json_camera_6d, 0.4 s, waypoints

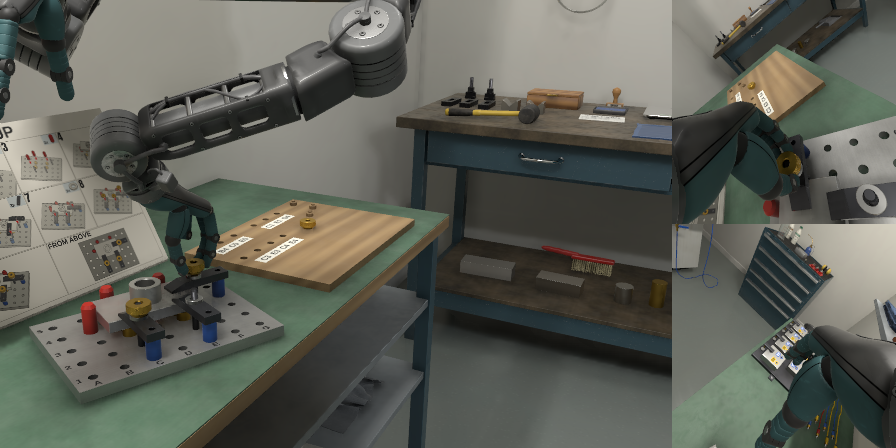R -296 -123 666, -1 95 32, -22 31 -92, 96, tips 15 -12 123, 21 106 124, 4 106 125, -13 107 122. L -216 58 1030, -1 95 32, -53 27 -81, 25, tips 16 -27 124, 24 -67 125, 7 -66 125, -10 -40 59. Base. Camera 471, 1 -95 -32
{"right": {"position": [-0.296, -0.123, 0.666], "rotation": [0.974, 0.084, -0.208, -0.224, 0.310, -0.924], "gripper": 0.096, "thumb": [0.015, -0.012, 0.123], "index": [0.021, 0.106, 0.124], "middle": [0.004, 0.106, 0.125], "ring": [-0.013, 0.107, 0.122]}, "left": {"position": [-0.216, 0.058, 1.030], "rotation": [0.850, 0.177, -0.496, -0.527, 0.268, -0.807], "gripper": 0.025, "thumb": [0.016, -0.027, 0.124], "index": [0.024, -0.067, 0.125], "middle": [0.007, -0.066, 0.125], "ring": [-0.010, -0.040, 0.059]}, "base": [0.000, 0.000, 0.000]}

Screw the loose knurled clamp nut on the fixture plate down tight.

{"right": {"position": [-0.296, -0.123, 0.665], "rotation": [0.974, 0.084, -0.208, -0.224, 0.310, -0.924], "gripper": 0.096, "thumb": [0.015, -0.012, 0.123], "index": [0.021, 0.106, 0.124], "middle": [0.004, 0.106, 0.125], "ring": [-0.013, 0.107, 0.122]}, "left": {"position": [-0.217, 0.056, 1.028], "rotation": [0.669, 0.240, -0.704, -0.744, 0.204, -0.637], "gripper": 0.027, "thumb": [0.017, -0.024, 0.124], "index": [0.024, -0.070, 0.126], "middle": [0.007, -0.068, 0.126], "ring": [-0.010, -0.041, 0.060]}, "base": [0.000, 0.000, 0.000]}
